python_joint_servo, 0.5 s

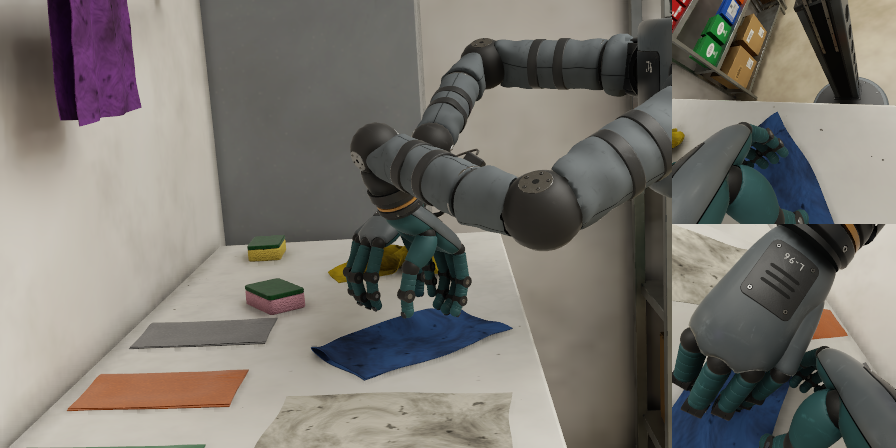R joints 97 29 -116 103 65 -35 48, 459 10 62, -4 5 -100, 73 68 1, 64, tips 15 7 124, 21 86 125, 4 86 125, -13 86 122, -28 88 109. L joints 61 28 -58 87 88 -101 -81, 410 87 65, 15 14 -98, 70 68 21, 64, tips 15 -7 124, 21 -86 125, 4 -86 125, -13 -86 122, -28 -89 109. Torso joints 774. Camera 380 1201 401, 13 -97 -19, -99 -11 -8
right.servo_j([1.696, 0.504, -2.024, 1.792, 1.128, -0.603, 0.843])
right.gripper.move(0.064)
right.move_thumb(0.015, 0.007, 0.124)
right.move_index(0.021, 0.086, 0.125)
right.move_middle(0.004, 0.086, 0.125)
right.move_ring(-0.013, 0.086, 0.122)
right.move_little(-0.028, 0.088, 0.109)
left.servo_j([1.069, 0.482, -1.019, 1.521, 1.539, -1.769, -1.417])
left.gripper.move(0.064)
left.move_thumb(0.015, -0.007, 0.124)
left.move_index(0.021, -0.086, 0.125)
left.move_middle(0.004, -0.086, 0.125)
left.move_ring(-0.013, -0.086, 0.122)
left.move_little(-0.028, -0.089, 0.109)
torso.move(0.774)

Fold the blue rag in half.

right.servo_j([1.671, 0.496, -2.026, 1.765, 1.118, -0.581, 0.830])
right.move_index(0.021, 0.087, 0.125)
right.move_ring(-0.013, 0.087, 0.122)
left.servo_j([1.076, 0.489, -1.036, 1.534, 1.553, -1.760, -1.418])
left.move_little(-0.028, -0.088, 0.109)
